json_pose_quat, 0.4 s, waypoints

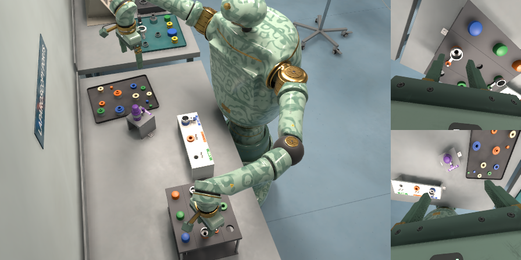R 463 -220 388, 0 0 -100, 0 -100 0, 110. L 599 430 199, 0 0 -100, -2 -100 0, 45. Base. Camera 920 810 1254, -38 -52 -76, -80 59 0
{"right": {"position": [0.463, -0.220, 0.388], "rotation": [0.000, 1.000, 0.000, -0.001], "gripper": 0.110}, "left": {"position": [0.599, 0.430, 0.199], "rotation": [0.002, 1.000, -0.008, -0.002], "gripper": 0.045}, "base": [0.000, 0.000, 0.000]}

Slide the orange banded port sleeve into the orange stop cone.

{"left": {"position": [0.601, 0.427, 0.158], "rotation": [-0.002, 1.000, -0.009, 0.002]}}
